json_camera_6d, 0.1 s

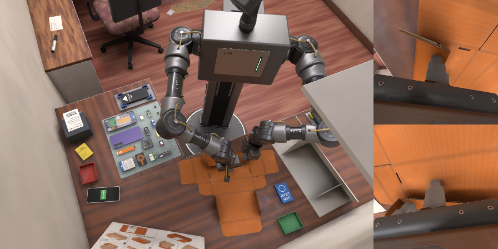R 222 221 1401, 28 41 87, -95 27 18, 0. L 287 165 1410, -19 56 80, 16 83 -54, 0. Base. Camera 1352, 3 -46 -89
{"right": {"position": [0.222, 0.221, 1.401], "rotation": [0.158, 0.871, -0.465, -0.946, 0.269, 0.181], "gripper": 0.000}, "left": {"position": [0.287, 0.165, 1.410], "rotation": [0.969, -0.025, 0.248, 0.160, 0.825, -0.542], "gripper": 0.000}, "base": [0.000, 0.000, 0.000]}

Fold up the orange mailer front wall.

{"right": {"position": [0.221, 0.223, 1.410], "rotation": [0.160, 0.879, -0.450, -0.948, 0.264, 0.179], "gripper": 0.001}, "left": {"position": [0.289, 0.173, 1.419], "rotation": [0.968, -0.028, 0.250, 0.162, 0.829, -0.536], "gripper": 0.000}, "base": [0.000, 0.000, 0.000]}
